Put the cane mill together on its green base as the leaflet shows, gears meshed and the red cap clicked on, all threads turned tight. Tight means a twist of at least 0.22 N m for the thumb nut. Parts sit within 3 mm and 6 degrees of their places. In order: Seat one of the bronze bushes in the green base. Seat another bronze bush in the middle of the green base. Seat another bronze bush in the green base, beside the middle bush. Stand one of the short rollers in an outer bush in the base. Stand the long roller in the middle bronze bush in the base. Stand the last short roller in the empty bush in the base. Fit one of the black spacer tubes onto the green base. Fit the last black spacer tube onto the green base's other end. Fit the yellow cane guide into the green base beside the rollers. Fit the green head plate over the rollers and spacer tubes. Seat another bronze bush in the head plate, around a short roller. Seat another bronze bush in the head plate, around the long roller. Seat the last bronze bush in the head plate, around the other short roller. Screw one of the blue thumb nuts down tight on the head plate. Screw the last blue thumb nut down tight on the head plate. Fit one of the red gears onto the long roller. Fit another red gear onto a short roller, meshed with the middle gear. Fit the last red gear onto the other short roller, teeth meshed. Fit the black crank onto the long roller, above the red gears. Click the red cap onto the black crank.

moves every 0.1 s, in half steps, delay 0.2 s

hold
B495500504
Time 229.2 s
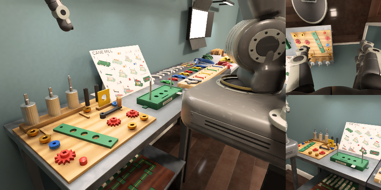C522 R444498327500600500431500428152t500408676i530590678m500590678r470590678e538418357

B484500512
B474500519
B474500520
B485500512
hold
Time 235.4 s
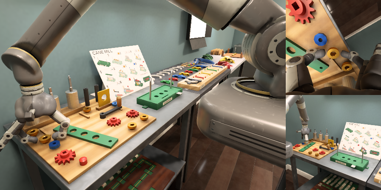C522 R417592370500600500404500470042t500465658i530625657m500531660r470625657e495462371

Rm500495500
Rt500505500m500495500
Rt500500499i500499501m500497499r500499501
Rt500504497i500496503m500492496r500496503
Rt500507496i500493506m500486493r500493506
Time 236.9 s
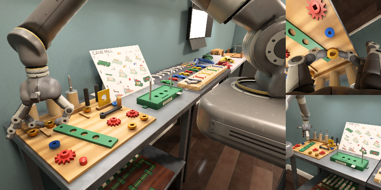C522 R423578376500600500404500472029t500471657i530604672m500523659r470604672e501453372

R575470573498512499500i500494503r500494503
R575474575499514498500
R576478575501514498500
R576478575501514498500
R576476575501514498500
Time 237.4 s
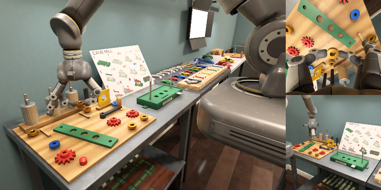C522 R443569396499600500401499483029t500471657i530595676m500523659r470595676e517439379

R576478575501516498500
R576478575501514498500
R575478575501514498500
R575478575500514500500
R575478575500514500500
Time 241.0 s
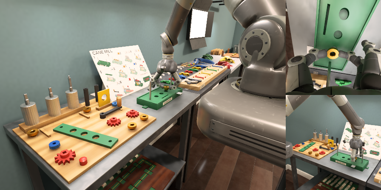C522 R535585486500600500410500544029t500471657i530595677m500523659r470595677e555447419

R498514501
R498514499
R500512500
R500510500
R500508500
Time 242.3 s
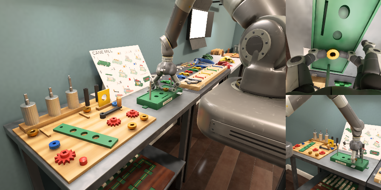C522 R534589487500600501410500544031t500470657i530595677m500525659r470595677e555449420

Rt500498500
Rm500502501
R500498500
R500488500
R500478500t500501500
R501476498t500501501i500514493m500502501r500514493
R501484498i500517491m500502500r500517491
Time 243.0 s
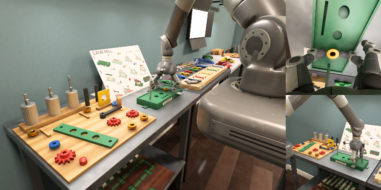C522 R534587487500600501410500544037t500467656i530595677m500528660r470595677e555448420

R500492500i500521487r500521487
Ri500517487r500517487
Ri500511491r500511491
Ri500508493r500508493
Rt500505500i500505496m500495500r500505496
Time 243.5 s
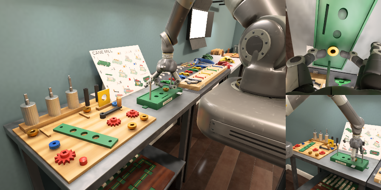C522 R534584486500600501410500544038t500468657i530618662m500529660r470618662e555446418

hold
hold
Rt500503500m500495500
Rt500502501
Rt500502500m500495500
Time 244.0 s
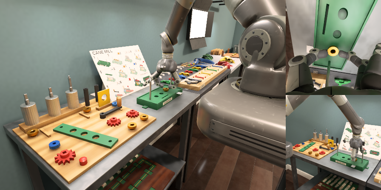C522 R534584486500600501410500544029t500473657i530625657m500525660r470625657e555446418

Rt500503500m500495500
Rt500504500
Rt500504500m500495500
Rt500504500m500495500
Rt500504500
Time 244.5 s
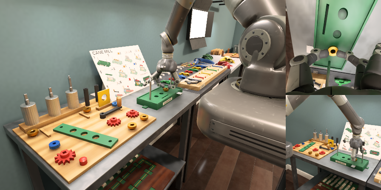C522 R534584486500600501410500544020t500475658i530625657m500519660r470625657e555446418

Rt500504500m500495501
Rt500505499m500495500
Rt500505499m500495500
Rt500505500m500495500
Rt500504500
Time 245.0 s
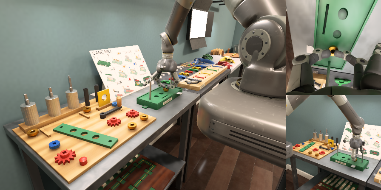C522 R534584486500600501410500544006t500482658i530625657m500511660r470625657e555446418

Rt500504500
Rt500505500
R499500502t500505500
Rt500500499m500498499
Rt500501498i500498502m500496497r500498502
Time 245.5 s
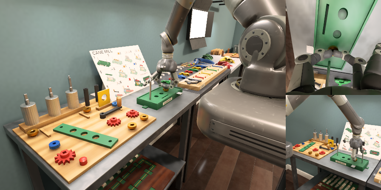C522 R534584486500600501410500544000t500487658i530625657m500508661r470625657e555446418

Ri500495504r500495504
R498500499t500502499i500494505m500496498r500494505
Ri500495504r500495504
Ri500494505r500494505
R500500500i500494505r500494505
hold
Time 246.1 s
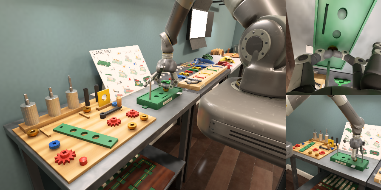C522 R534584487500600501410500544000t500487658i530619662m500507660r470619662e555447418

R500502500i500499501r500499501
Rt500501499i500501499r500501499
R498500501i500502498m500497498r500502498
R498502501
R500504500
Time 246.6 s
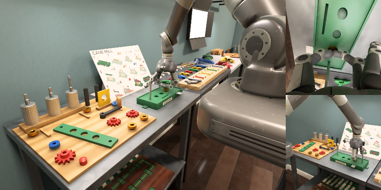C522 R534585487500600501410500544000t500487658i530615665m500507660r470615665e555447418

R500510500m500498499
R500518500
R498526499t500505498i500506495m500492496r500506495
R498530499498500499500t500513493i500506496m500480487r500506496
R501530498t500520487i500503498m500470477r500503498
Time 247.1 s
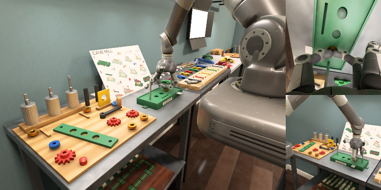C522 R534586487500600501410500544000t500487657i530611668m500506659r470611668e555448419

R502532499t500521487i500499500m500469476r500499500
R503534497t500520489i500496503m500469478r500496503
Ri500496503r500496503
Ri500494504r500494504
Ri500497502r500497502
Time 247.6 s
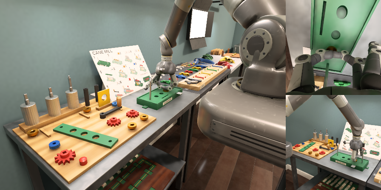C522 R533588487500600501410499544000t500490654i530612668m500505656r470612668e554449420

hold
R503528497t500516492i500503498m500474483r500503498
R503518497t500500499i500508494m500493495r500508494
R503498497t500483504i500513490m500518504r500513490
R503468497t500475506i500513489m500528505r500513489
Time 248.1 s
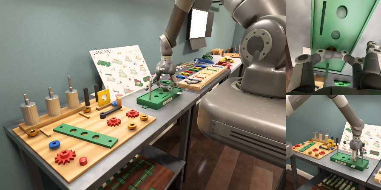C522 R533588487500600501410500544000t500489654i530609670m500505656r470609670e554449420

R500434494500504500500i500510491r500510491
R494410484500508500500i500506495r500506495
R487406471500514500500
R481410455498522499500
R476420439498528499500t500499500
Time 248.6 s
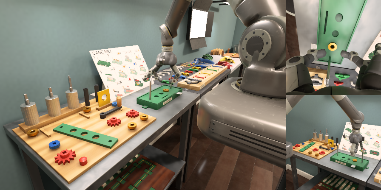C522 R533572484500600501412500548043t500466659i530625657m500532660r470625657e556442413

R471434425498528499500t500500499
R467450416498528499500
R465462411498528499500
R462470406498528499500
R460476404498528499500
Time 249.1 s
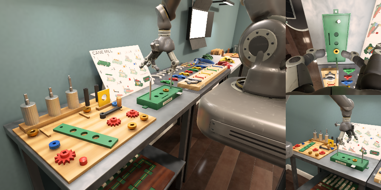C522 R525554465500600501427499569045t500465658i530625657m500533660r470625657e555427393

R460482404498528499500
R462484404498528499500
R462488404498528499500
R463498402498528499500
R462514404498528499500
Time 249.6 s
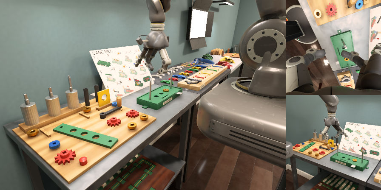C522 R514548439500600501449499586045t500465658i530625657m500533660r470625657e557419374

R463534411498530499500
R468554422498530499500
R476574437499528502500
R482590453499526502500
R488596470499522502500
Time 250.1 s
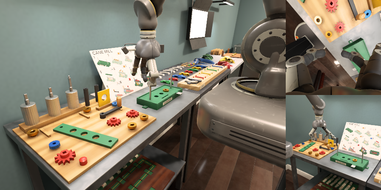C522 R505557414501600500475500597045t500465658i530625657m500533660r470625657e556417366

R492592483499516502500
R498578493499510502500
R501558496
R501538498
R500520500
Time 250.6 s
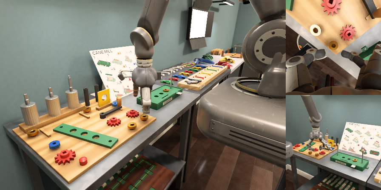C522 R502581408501600500490501600045t500465658i530625657m500533660r470625657e540425376

hold
hold
R500500500
hold
R499504502
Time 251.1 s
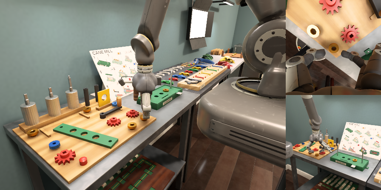C522 R502584408500600500490500600045t500465658i530625657m500533660r470625657e536427379

R499510502
R499520502
R499528502
R499528502
R500522500
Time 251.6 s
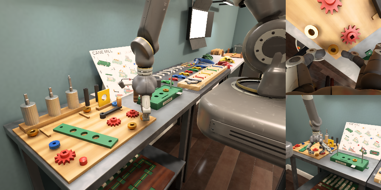C522 R502588408500600500490500600045t500465658i530625657m500533660r470625657e534429381

R500514500
hold
hold
hold
Rt500502500m500495500
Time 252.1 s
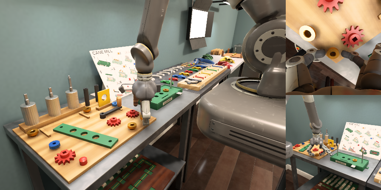C522 R502592409500600500490500600045t500465658i530625657m500533660r470625657e531432384

Rt500503500
Rm500495500
Rt500506500m500495500
Rm500495500
Rt500505500m500495500
Rt500499499m500499499
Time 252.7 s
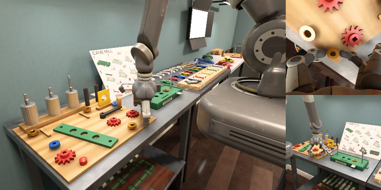C522 R502592409500600500490500600036t500468658i530625657m500528660r470625657e531432384

Rt500502498i500498501m500494497r500498501
Rt500506496i500495505m500488494r500495505
Rt500509496i500493506m500485493r500493506
R500498500i500492506r500492506
R500488500t500510497i500492506m500485494r500492506
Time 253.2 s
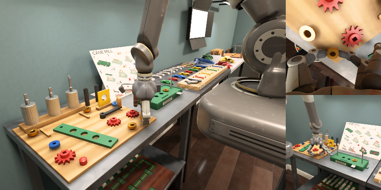C522 R502592409500600500490500600030t500470657i530621660m500524659r470621660e531432384

R500476500i500492506r500492506
R502454501i500492505r500492505e535474479
R501432502500498500500i500492505r500492505e550462468
R504410509500492500500i500492505r500492505e564458458
R508398517501486498500i500492505r500492505
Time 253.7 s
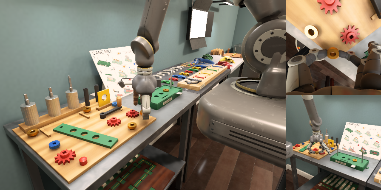C522 R502585409500600500490500600029t500471658i530609669m500523660r470609669e535428381

R512398532499482498500i500492504r500492504
R516406548498480499500
R522422569498478499500
R531440583501478498500i500496501r500496501
R534464595501478498500
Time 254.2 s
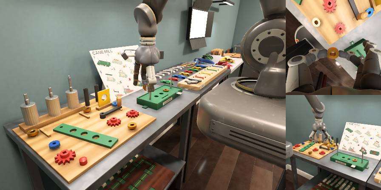C522 R505558417499600500475500597029t500471658i530598675m500524660r470598675e553418369

R536484601500478500500
R537500604500478500500
R538510602500480500500
R538522600501480498500
R537532600501478498500
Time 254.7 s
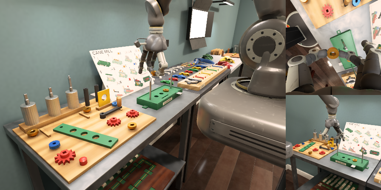C522 R515552444500600499455500589029t500471658i530594676m500524660r470594676e556420377

R534546593502478501500
R533558584502478501500
R525574567502480501500
R518588553502482501500
R510586532502488501500
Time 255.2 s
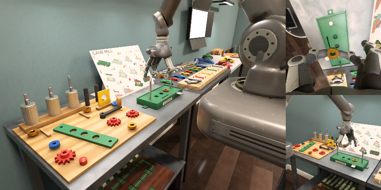C522 R525564470500600499437501578029t500471658i530594676m500524660r470594676e553430398

R504572516504494501500
R501550504
R501530498
R499516498
R498508499
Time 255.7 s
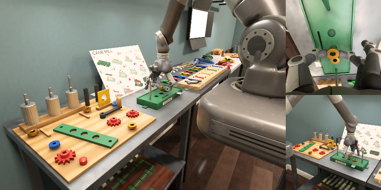C522 R527583476500600500431501573029t500471658i530594676m500524660r470594676e551442413

R500504500
R501502498
R501502498
hold
hold
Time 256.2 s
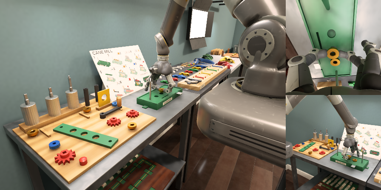C522 R527586476500600500431500573029t500471658i530594676m500524660r470594676e550443414

R500500500
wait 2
R499504502499500502500
R499508502
R499512502498500501500
R498510501
R498510499
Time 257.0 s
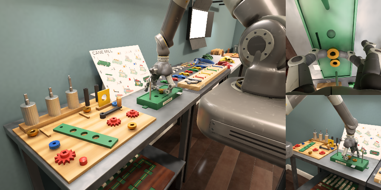C522 R527587476499600500431500573029t500471658i530594676m500524660r470594676e551444414

R500510500
hold
hold
hold
Rt500504499m500492497
